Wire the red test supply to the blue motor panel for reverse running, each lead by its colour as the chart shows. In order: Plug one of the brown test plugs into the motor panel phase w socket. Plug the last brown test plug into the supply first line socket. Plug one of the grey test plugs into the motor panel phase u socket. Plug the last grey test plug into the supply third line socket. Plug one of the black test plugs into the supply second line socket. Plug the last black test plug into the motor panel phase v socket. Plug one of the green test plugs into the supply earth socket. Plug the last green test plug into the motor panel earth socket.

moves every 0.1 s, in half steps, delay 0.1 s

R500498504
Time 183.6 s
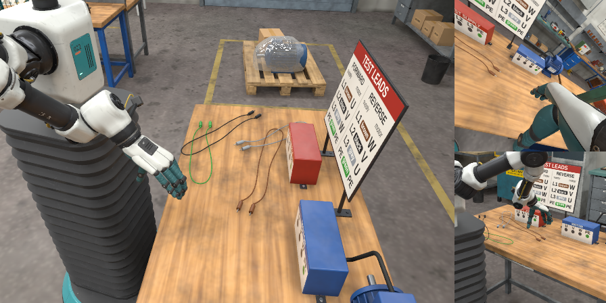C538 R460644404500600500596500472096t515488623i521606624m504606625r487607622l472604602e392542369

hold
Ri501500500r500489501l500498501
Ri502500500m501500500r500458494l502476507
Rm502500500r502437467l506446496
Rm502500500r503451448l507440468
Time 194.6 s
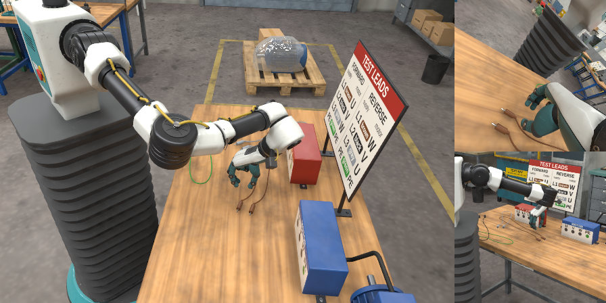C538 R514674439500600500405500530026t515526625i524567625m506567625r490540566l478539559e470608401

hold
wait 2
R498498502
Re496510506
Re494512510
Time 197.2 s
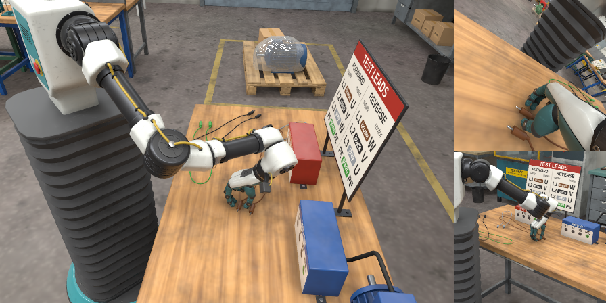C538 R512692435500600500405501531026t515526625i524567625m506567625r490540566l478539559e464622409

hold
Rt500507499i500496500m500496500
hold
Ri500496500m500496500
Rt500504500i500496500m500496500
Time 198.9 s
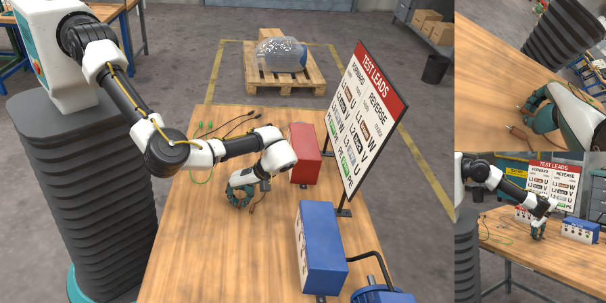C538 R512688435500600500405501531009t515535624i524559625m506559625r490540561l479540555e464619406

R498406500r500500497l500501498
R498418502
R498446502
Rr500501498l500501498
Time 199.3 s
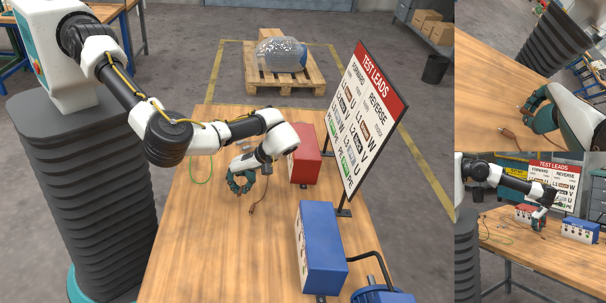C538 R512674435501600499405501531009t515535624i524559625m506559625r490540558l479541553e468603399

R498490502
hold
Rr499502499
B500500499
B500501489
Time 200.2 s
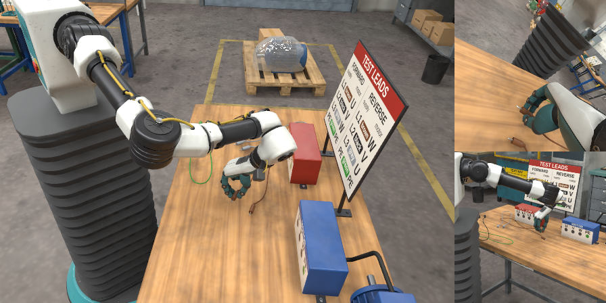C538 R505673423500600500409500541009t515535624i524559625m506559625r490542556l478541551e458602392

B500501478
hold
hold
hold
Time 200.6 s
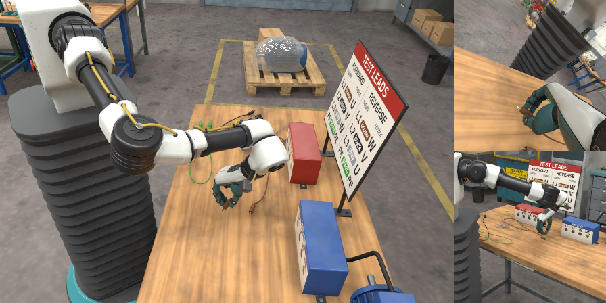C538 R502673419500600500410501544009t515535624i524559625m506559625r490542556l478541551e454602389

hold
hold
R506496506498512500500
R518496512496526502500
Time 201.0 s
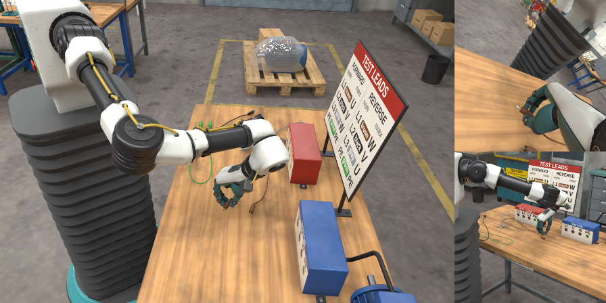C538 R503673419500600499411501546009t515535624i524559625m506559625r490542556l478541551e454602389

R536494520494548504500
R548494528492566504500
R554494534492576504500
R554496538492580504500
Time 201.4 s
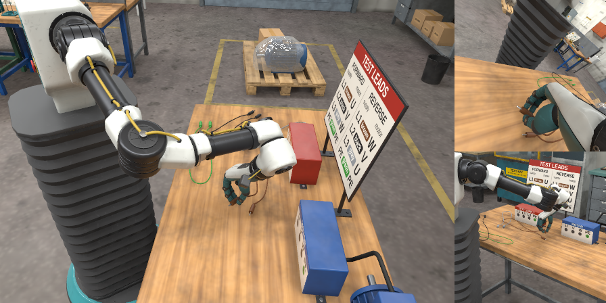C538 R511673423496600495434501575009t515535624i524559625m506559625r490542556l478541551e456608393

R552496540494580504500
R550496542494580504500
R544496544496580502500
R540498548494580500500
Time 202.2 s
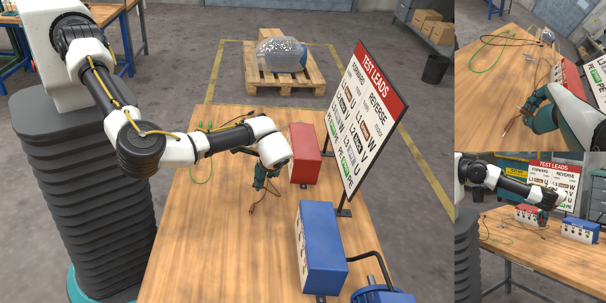C538 R526673440489599495530508595009t515535624i524559625m506559625r490542556l478541551e454606391

R516500548492568492500
R516500542492568492500
R516500528492570494500
R514500516492574494500
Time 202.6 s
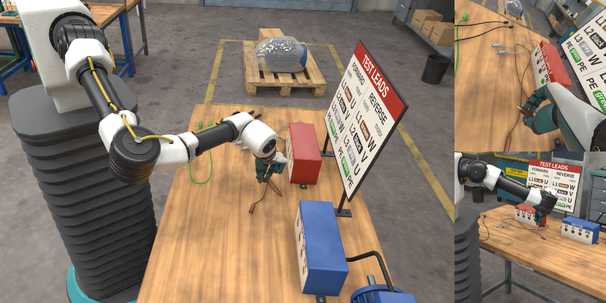C538 R530674447490599495568511573009t515535624i524559625m506559625r490542556l478541551e450612392

R514500500492578494500
R516500484494582494500
R516498464494582492500
R514496446494582492500
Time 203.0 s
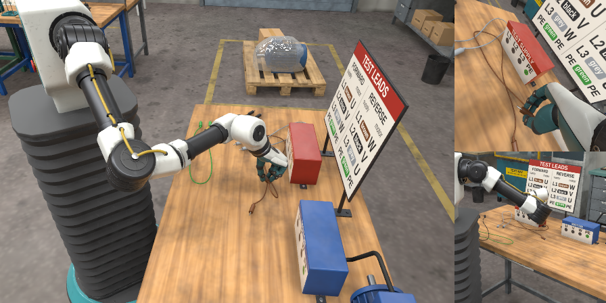C538 R533674444491600496595510530009t515535624i524559625m506559625r490542556l478541551e446623396

R510496430494580492500
R506496420494580492500
R502498416496578494500
R498496416496578494500
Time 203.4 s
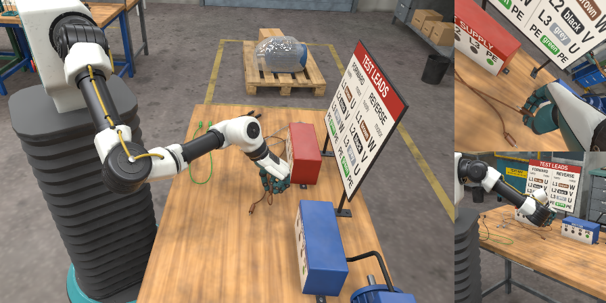C538 R535674431494600497598505479009t515535624i524559625m506559625r490543556l478541551e444622394

R494496416496578496500
R490496414498580496500
R488498414498580496500
R486498414498580496500
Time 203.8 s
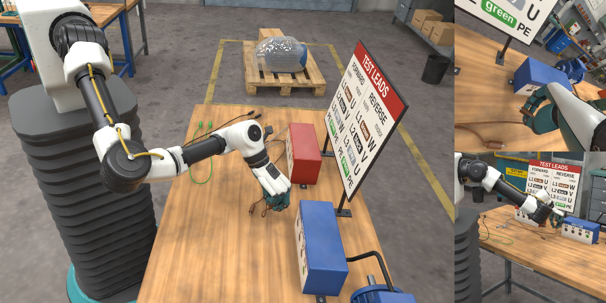C538 R534674414496600499575502434009t515535624i524559625m506559625r490543556l478541551e445619393

R484498416498580498500
R482498414500578498500
R480498414500578496500
R480500414498576496500
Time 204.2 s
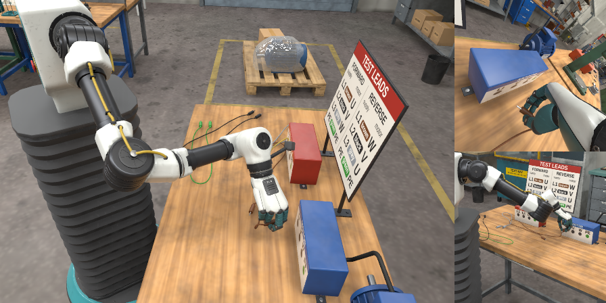C538 R531674398498600500533501406009t515535624i524559625m506559625r490543556l478541551e447617393

R496512420498570496500
R516524432498560498500
R528532460500538498500
R528528484498518500500
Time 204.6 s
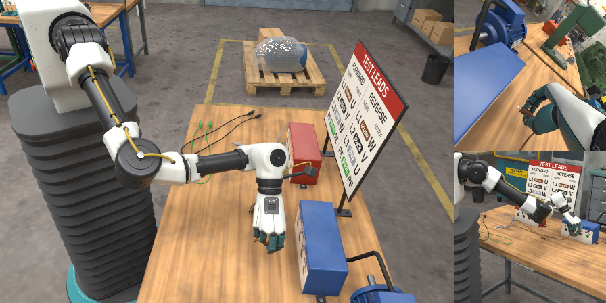C538 R532678385500600501494501400009t515535624i524559625m506559625r490543556l478541551e452625402

R518516500
hold
R498496502
hold
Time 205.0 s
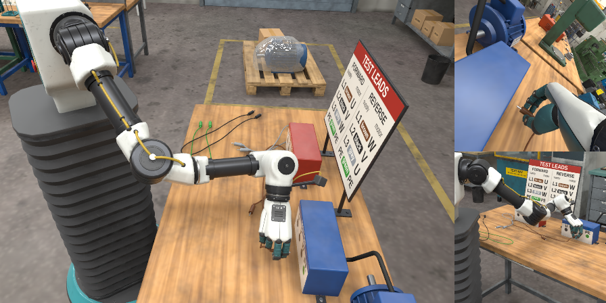C538 R535681385500600500493500400009t515535624i524559625m506559625r490543556l478541551e454628407

hold
hold
R512496502500496500500
R524498502500492500500
R530498502t500511497
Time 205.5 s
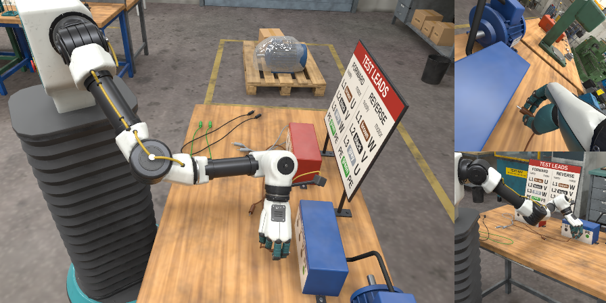C538 R536681384500600500494500400009t515535624i524559625m506559625r490543556l478541551e456628409

R526498502
R522496502
R516496502
R512494502
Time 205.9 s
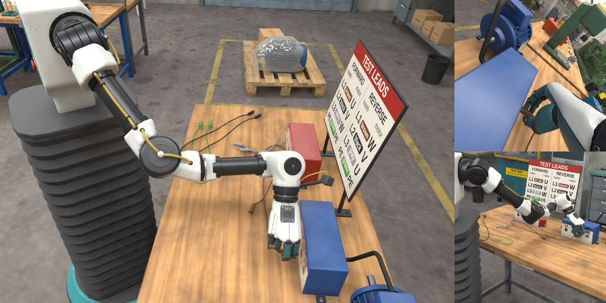C538 R541681384500600500496500400009t515535624i524559625m506559625r490543556l478541551e460629415

R508494500
R504496502
R502496502
hold
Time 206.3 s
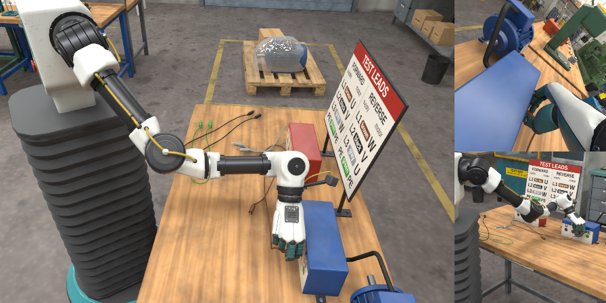C538 R543681384500600500496500400009t515535624i524559625m506559625r490543556l478541551e462629417

hold
hold
R504496502
R508494504
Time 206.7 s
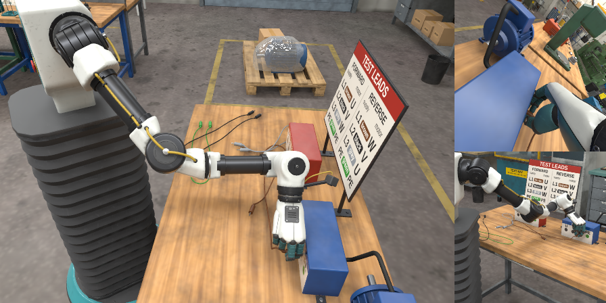C538 R543681384500600500496500400009t514535624i523559625m506559625r490543556l478541551e462629417

R510494504
R510494504500498498500
Rt504511496
R504496502
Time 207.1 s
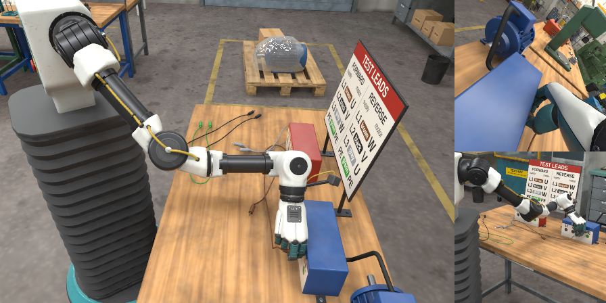C538 R544681384500600500496500400009t513535624i523559625m506559624r490543556l478541551e464629419

hold
hold
hold
hold
R500496502t503509498i499495499m500497499
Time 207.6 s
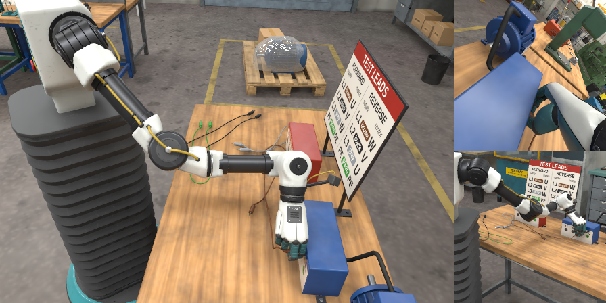C538 R545681384500600500497500400009t513535624i523559625m506558624r490543556l478541551e464629419

R498496502500500500500t501503500i500498500m500499500
R492498502500502500500t500499500i500501500m500501500
R486500502500504500500
R480502500500506500500
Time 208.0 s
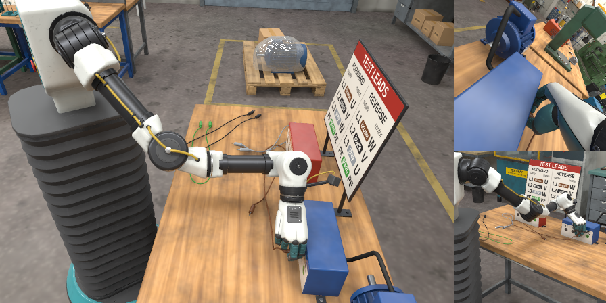C538 R544681384500600500496500400012t514533624i524561625m506560625r490543556l478541551e463629418

R478502500
hold
hold
hold
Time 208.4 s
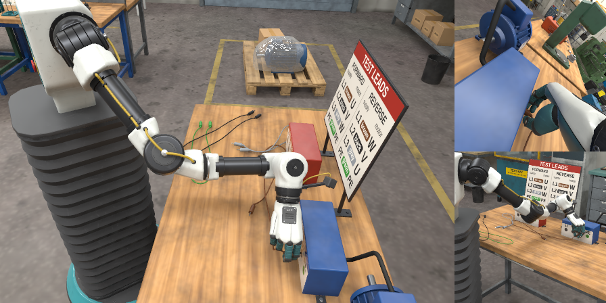C538 R541682384500600500494500400012t514533624i523561625m506560625r490543556l478541551e461629416

hold
R496496502t501500500i500496500m500497501r500498510l501498509
hold
Ri500501500m500496500
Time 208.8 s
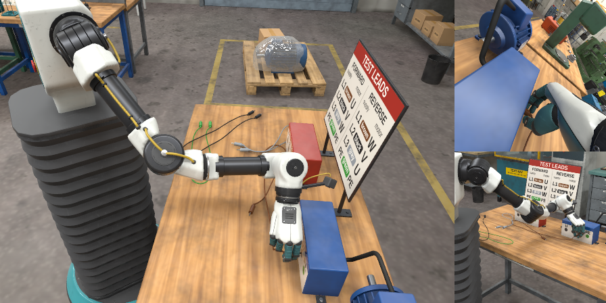C538 R541682384500600500494500400011t514532624i524559626m506558625r490540564l479539558e461629416

Rt501500500i500501500m500495500
Rm500495500
Rt500503499i500498499m500499499
Rt501511497i499494498m500497497r500500498l500500498
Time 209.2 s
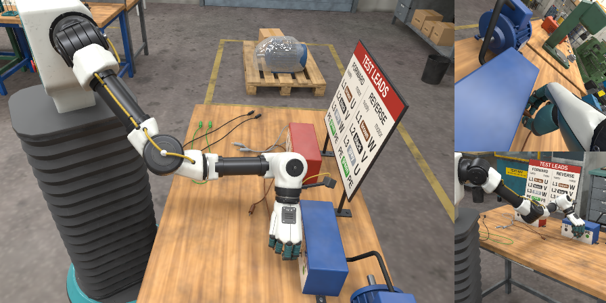C538 R541682384500600500494500400010t515532624i524560625m506554626r490541566l479539560e461629416

Rt501518494i499492497m500494496r500500497
R502496502500504500500t502518494i499492497m500492496r500500497l501500497
R508494502500510500500r500500497
R514494504500514500500r500500497l501500498
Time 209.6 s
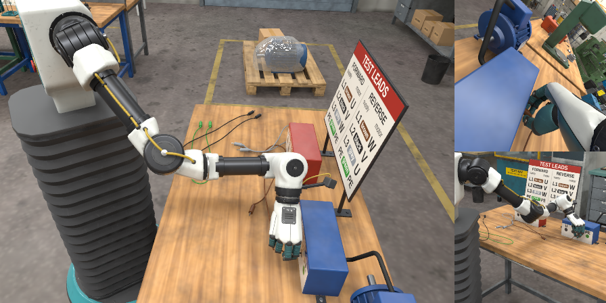C538 R541682384499600500491500400007t514534624i524558625m507555625r490540562l479539557e462629417

R518492506500514498500r500500497l500500498
R520492508500514498500t503517494i498492498r500500497l500500498
R520494508500512498500
R522494506500510498500r500501497l500501498
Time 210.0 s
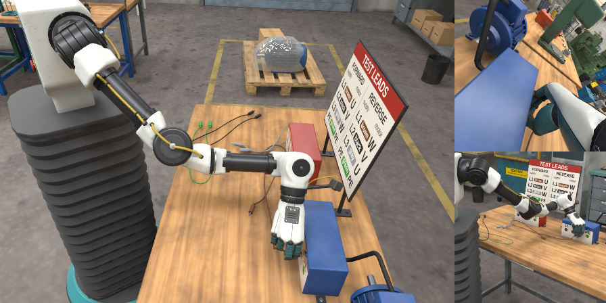C538 R543682384499600500481500402007t511535623i523557625m507556625r490540559l479540554e468627424

R522494506500506498500
R520492508500504498500
R516492508498502496500r500501499l500501498
R516492506500502496500
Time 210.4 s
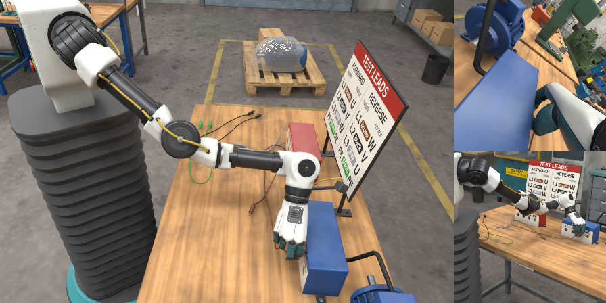C538 R544682384498600500477500403007t510536623i523558625m507557626r490541557l478541552e472625428

hold
R512492504500496496500r500501499
R506494504500488496500
R498496504500484496500
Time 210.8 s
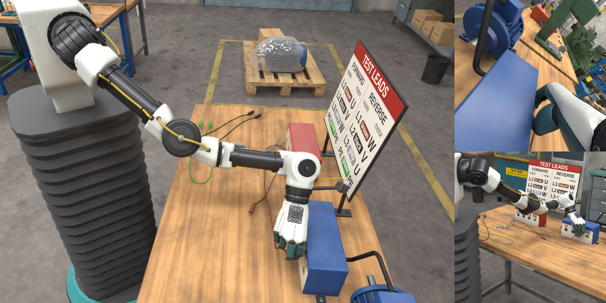C538 R544682384499600500479500402007t510536623i523558625m507557626r490543556l478541551e471626427

R494496504500482496500
R492496504500486498500
hold
hold
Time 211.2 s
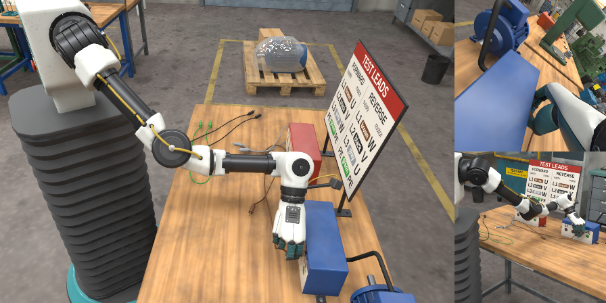C538 R543681384500600500487500401007t513535623i523558626m507556626r490543556l478541551e465628420

hold
R496496504t504514496i499492497m499492496r499500501l500500501
R494494504t503505499i500499499m499499498r499500503l500500503
R490482504t502495501i500506500m500508500r500498508l501498507
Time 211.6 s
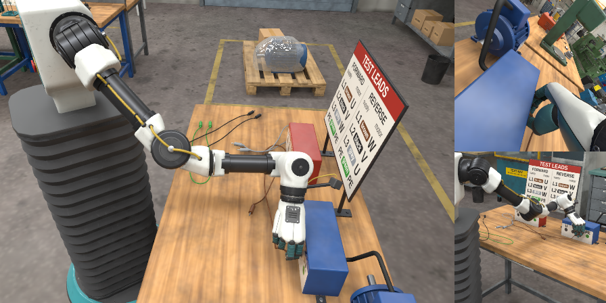C538 R543681384500600500488500401008t514535623i524559626m507557625r490542557l478541552e465629420

R484468502500496500500t501491501i500508500m500510500r500499506l501498504
R476448500504486504500t500490501i500507500m500510500l500499502
R468442500510470510500t500494500i500504500m499505500r500500502l500500502
R468456504516448518500t500498500i500501500m499501500r500500502
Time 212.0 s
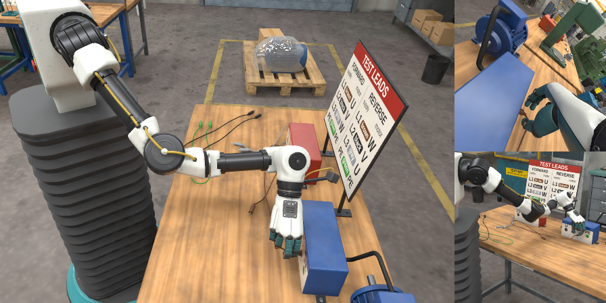C538 R540674385498600502496502400027t515526624i524568626m507568625r490541563l478539557e459626410

R472480510520428524500
R478498516520416528500r500499501l501500501
R482500520518414530500r500499501
R484500526516414530500
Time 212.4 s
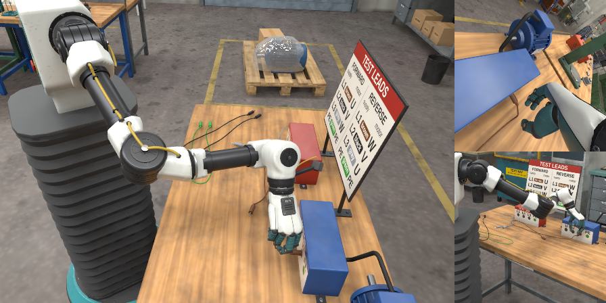C538 R534673387478597508542517411027t515526624i524568626m506567625r490540565l479539559e453614395

R486500532514414528500l500500501
R488500540512412524500
R490498544512414522500
R494496550512414520500
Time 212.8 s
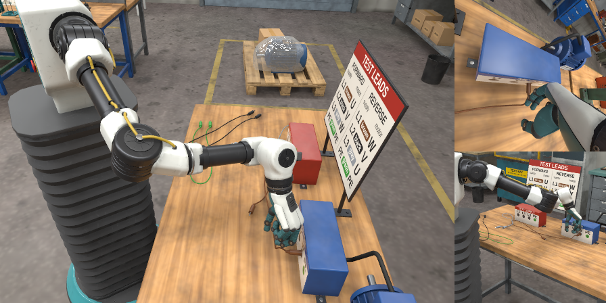C538 R532673393460591498578533447027t515526624i524568626m506567625r490540566l479539560e452607390

R498494556514414520500
R500494562516412518500
R502492564518410518500
R504490556518408516500
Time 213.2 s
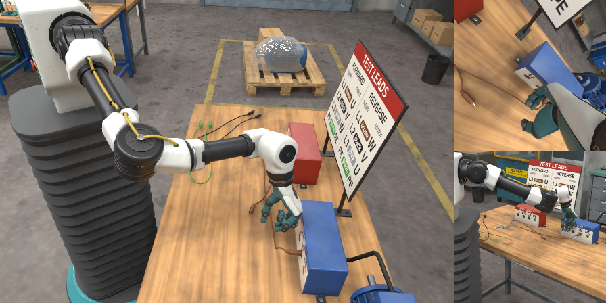C538 R532673403454587481589546500027t515526624i524568626m506567625r490540566l479539560e454610393

R504486546518408512500
R504482530520408506500
R504478516524406502500
R506474496528410498500
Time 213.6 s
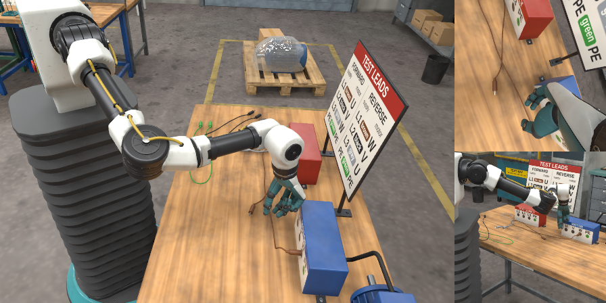C538 R533670409465588468569548554027t515526624i524568626m506567625r490540566l479539560e456610395

R506472482532418496500
R500472470534424496500
R492478466536426498500
R480486464534422498500
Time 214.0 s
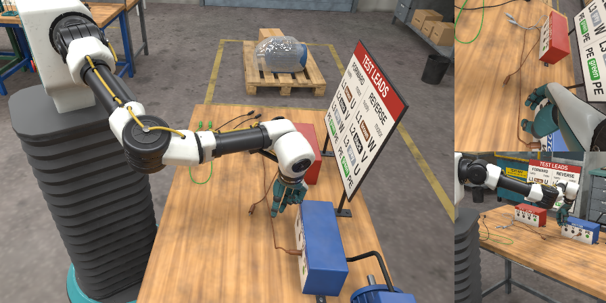C538 R535666405482595474532531589027t515526624i524568626m506567625r490540566l479539560e459604394

R466494466530416500500
R450502468526412500500
R438508470524410500500
R428514470522410500500
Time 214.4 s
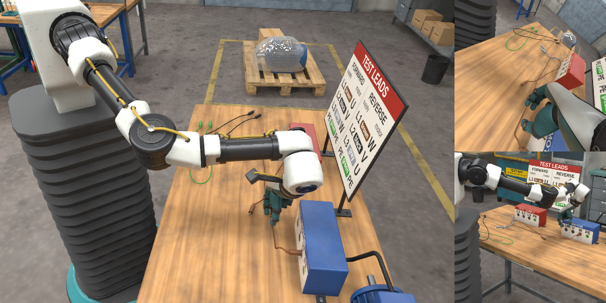C538 R528667399494599485480513597027t515526624i524568626m506567625r490540566l479539560e462605397

R422518472520410500500
R420522474518412500500
R422522476516418500500
R436518482512436500500
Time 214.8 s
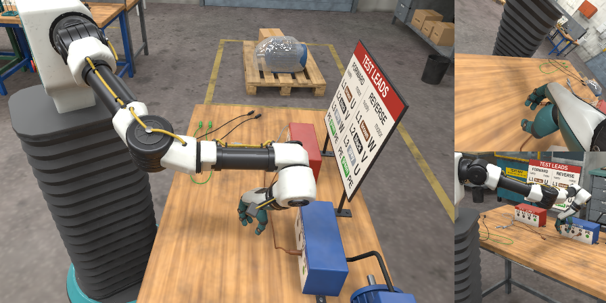C538 R515672394500600497431502572027t515526624i524568626m506567625r490540566l479539560e459605394

R454510490506456500500
R474502498502478502500
R488498500
R494496502500498500500
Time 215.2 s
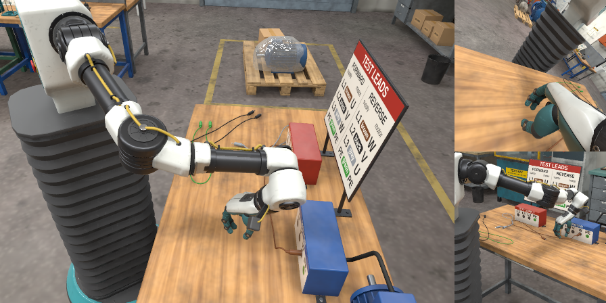C538 R509673393500600500418500557027t515526624i524568626m506567625r490540566l479539560e456603392

R496498502500500500500
hold
B499501504
B497503517
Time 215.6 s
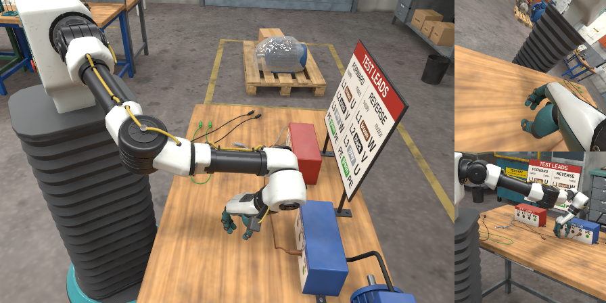C538 R509674393500600500418500557027t515526624i524568626m506567625r490540566l479539560e457603392

B494505535
B491508552
B489509562
B488510567
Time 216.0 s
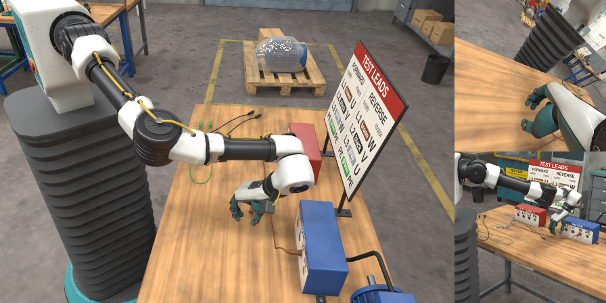C538 R517674411500600500411500546027t515526624i524568626m506567625r490540566l479539560e465603403

B489509564
R496496500 B491508555
B493506540
B496504522
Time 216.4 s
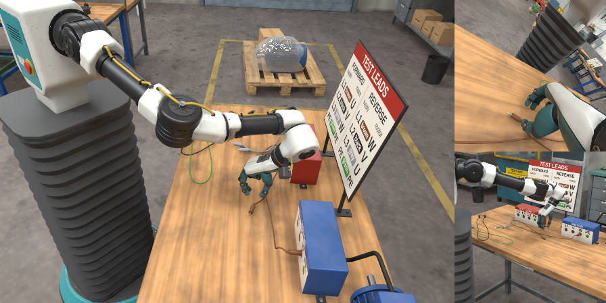C538 R523673433500600500405500531027t515526624i524568626m506567625r490540566l479539560e473603417

hold
hold
hold
hold
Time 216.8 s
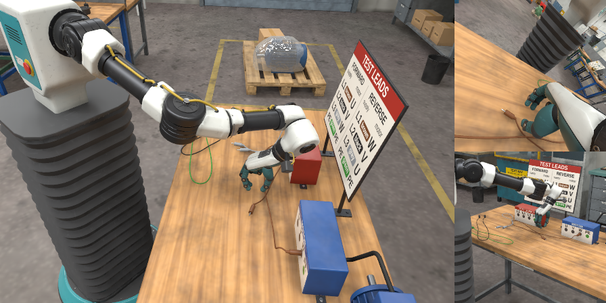C538 R523674435500600500405500530027t515526624i524568626m506567625r490540566l479539560e473603419

hold
R492506498
R490520494500502500500
R488538490500504500500
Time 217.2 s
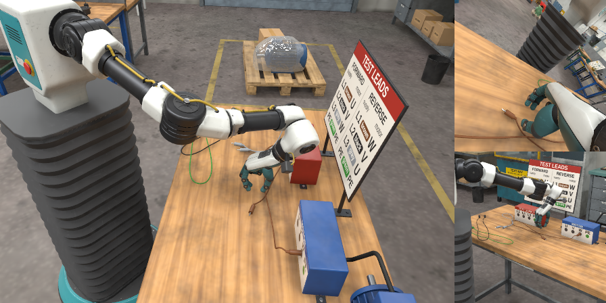C538 R523675434500600500405500531027t515526624i524568626m506567625r490540566l479539560e473604419

R488548488500506500500
R488554488500506498500
R490554490
R494546496498502498500
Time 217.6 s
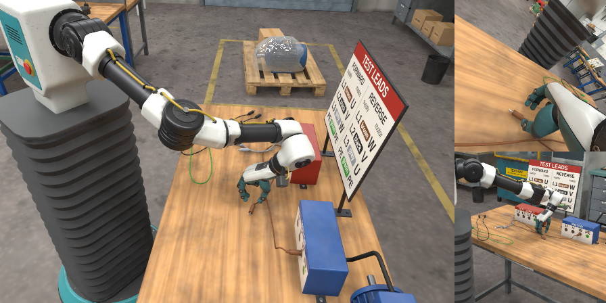C538 R521685432500600500406500534027t515526624i524568626m506567625r490540566l479539560e471611421

R494536500498502500500
R496522502
R496512502
R496504500
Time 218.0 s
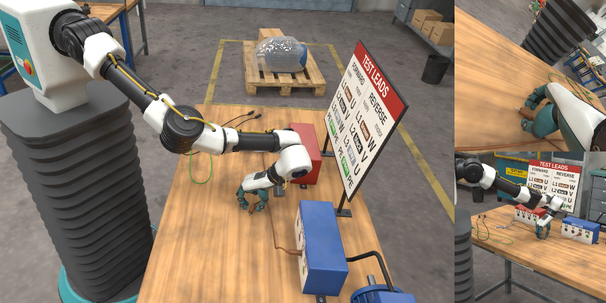C538 R521691431500600500406500535027t515526624i524568626m506567625r490540566l479539560e471616426

hold
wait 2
Rt501501500
Rt501505500i500494500m500495500
hold
